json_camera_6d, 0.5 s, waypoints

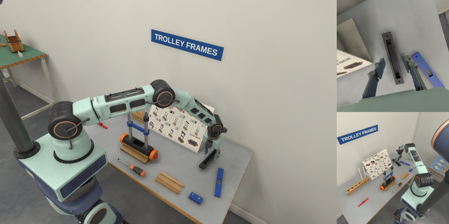R 252 249 1222, 8 69 72, 75 43 -50, 56. Base. Camera 974, 6 -80 -60
{"arm": {"position": [0.252, 0.249, 1.222], "rotation": [0.654, -0.577, 0.489, 0.752, 0.430, -0.499], "gripper": 0.056}, "base": [0.000, 0.000, 0.000]}

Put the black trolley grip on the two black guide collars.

{"arm": {"position": [0.250, 0.265, 1.234], "rotation": [0.652, -0.577, 0.492, 0.753, 0.422, -0.504], "gripper": 0.056}, "base": [0.000, 0.000, 0.000]}
